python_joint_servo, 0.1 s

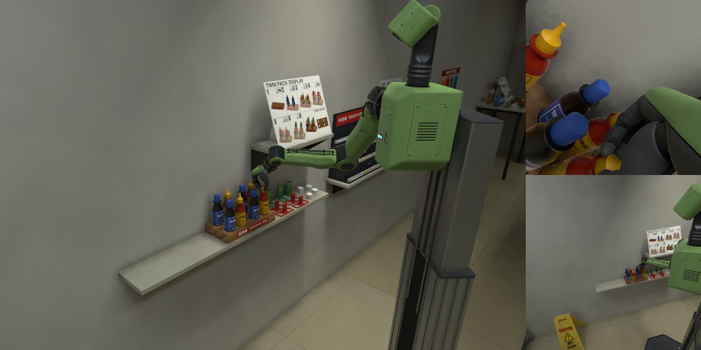R joints 5 38 90 -77 42, 458 -506 171, -18 -23 -96, 71 -70 3, 16, tips 15 30 124, 24 57 125, 6 64 126, -10 43 56. Torso joints 896. Base. Camera 559 1091 844, -6 -93 -36, -100 6 2
arm.servo_j([0.094, 0.667, 1.568, -1.352, 0.731])
arm.gripper.move(0.016)
arm.move_thumb(0.015, 0.030, 0.124)
arm.move_index(0.024, 0.057, 0.125)
arm.move_middle(0.006, 0.064, 0.126)
arm.move_ring(-0.010, 0.043, 0.056)
torso.move(0.896)
base.move(0.000, 0.000, 0.000)

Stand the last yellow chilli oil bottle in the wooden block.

arm.servo_j([0.090, 0.664, 1.567, -1.343, 0.737])
arm.gripper.move(0.001)
arm.move_thumb(0.014, 0.043, 0.120)
arm.move_index(0.023, 0.054, 0.124)
arm.move_middle(0.006, 0.054, 0.122)
